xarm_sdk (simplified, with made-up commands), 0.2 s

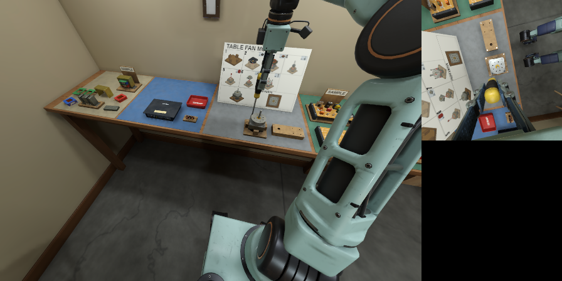R 555 75 233, 3 -2 -100, -100 -3 -2, 31. Base. Camera -7 152 522, 61 14 -78, 22 -98 0
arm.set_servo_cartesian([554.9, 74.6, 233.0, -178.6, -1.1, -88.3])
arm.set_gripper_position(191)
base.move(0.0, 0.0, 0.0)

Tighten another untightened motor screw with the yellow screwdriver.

arm.set_servo_cartesian([556.1, 73.9, 230.0, -178.8, -0.6, -116.3])
arm.set_gripper_position(0)
base.move(-0.1, 0.0, 0.0)
